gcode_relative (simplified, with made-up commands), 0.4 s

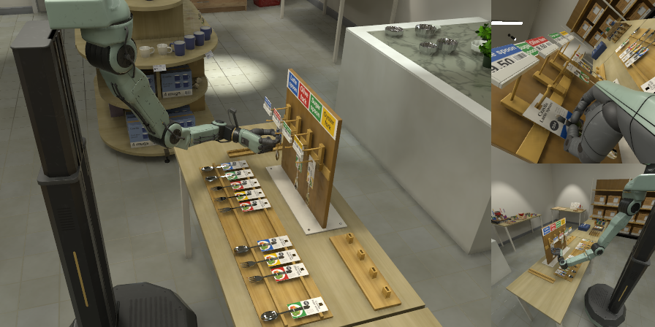R 675 257 202, 100 8 0, 8 -99 -8, 0, tips 22 44 128, 25 67 131, 8 54 76, -14 51 67. Base. Camera 227 -1398 1201, 15 82 -55, 99 -17 2

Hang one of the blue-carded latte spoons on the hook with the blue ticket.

G91 G1 X2.2 Y0.7 Z-0.6
